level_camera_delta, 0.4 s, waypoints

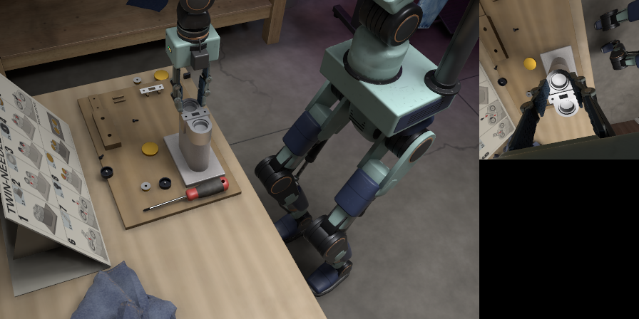R -28 867 883, 0 100 0, 91 0 41, 43. Camera 1851, 7 77 64, 100 -9 0

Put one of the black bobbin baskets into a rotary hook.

R455481478500499499497
